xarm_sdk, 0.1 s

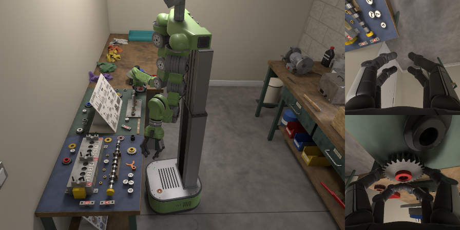R 195 -579 834, -22 -48 -85, 91 -42 0, 81, tips 19 -47 146, 18 50 146, -18 5 139, -18 -5 139. L 282 568 1123, 18 33 -93, -88 47 0, 23, tips 19 19 147, 18 -20 146, -18 -20 147, -18 20 147. Base. Camera 425 1476 2023, -21 -79 -58, -97 22 5
right.set_servo_cartesian([195.0, -578.9, 834.4, 180.0, 32.0, 64.8])
right.set_gripper_position(545)
right.move_thumb(19.5, -46.7, 145.9)
right.move_index(18.4, 50.3, 146.3)
right.move_middle(-18.4, 4.7, 139.1)
right.move_ring(-18.4, -4.6, 139.1)
left.set_servo_cartesian([281.7, 568.3, 1123.0, -179.9, 22.0, -118.2])
left.set_gripper_position(154)
left.move_thumb(18.9, 19.2, 146.7)
left.move_index(18.4, -19.7, 146.4)
left.move_middle(-18.4, -19.9, 146.8)
left.move_ring(-18.4, 20.2, 146.7)
base.move(0.0, 0.0, 0.0)

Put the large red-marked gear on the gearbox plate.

right.set_servo_cartesian([199.8, -577.1, 841.8, 179.8, 31.2, 62.3])
right.set_gripper_position(446)
right.move_thumb(18.8, 1.2, 131.3)
right.move_index(18.4, -18.2, 117.8)
right.move_middle(-18.4, -26.5, 116.5)
right.move_ring(-18.4, 26.6, 116.5)
left.set_servo_cartesian([281.7, 568.3, 1122.9, -179.8, 22.0, -118.2])
left.move_thumb(18.9, 19.0, 146.3)
left.move_index(18.4, -19.1, 146.4)
left.move_middle(-18.4, -19.8, 146.9)
left.move_ring(-18.4, 20.5, 146.7)
base.move(0.1, -0.2, 0.0)
